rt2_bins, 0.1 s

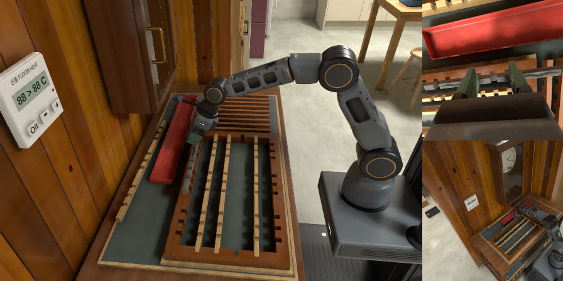R 629 -70 870, 44 1 -90, 1 -100 -1, 58. Camera 455 761 1488, 11 -79 -61, -99 -12 -3

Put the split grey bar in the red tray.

0 140 114 128 128 128 128 124
